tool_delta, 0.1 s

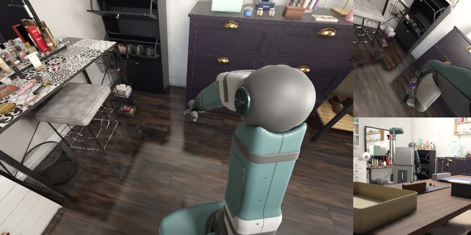R 83 588 560, 0 100 0, -11 0 99, 5, tips 17 30 106, 19 56 108, 7 44 66. Base. Head -8 47. Camera 1329, 0 73 69, 100 0 0

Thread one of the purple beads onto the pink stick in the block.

R500500481500500500497t499501500i500497498m500500500 B500500500
